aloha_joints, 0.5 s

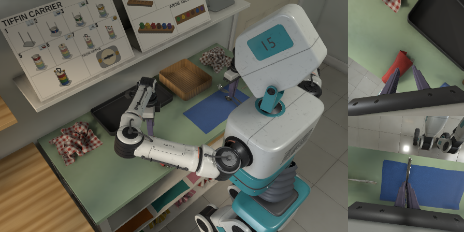R joints 95 61 -101 113 -90 83 -128, 418 -284 836, 0 0 -100, 2 100 0, 6. L joints 107 43 -106 99 101 -84 -80, 475 212 893, 0 0 -100, 73 -69 0, 44. Torso joints 294. Base. Camera -249 724 1942, 50 -45 -74, -66 -75 0
[1.861, 0.755, -1.852, 1.726, 1.765, -1.460, -1.395, 0.35, 1.666, 1.073, -1.762, 1.972, -1.573, 1.451, -2.226, 0.05, 0.294, 0.000, 0.000, 0.000]

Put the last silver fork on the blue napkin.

[1.860, 0.755, -1.852, 1.726, 1.765, -1.460, -1.395, 0.35, 1.611, 1.065, -1.783, 1.960, -1.621, 1.396, -2.228, 0.03, 0.294, 0.000, 0.000, 0.000]
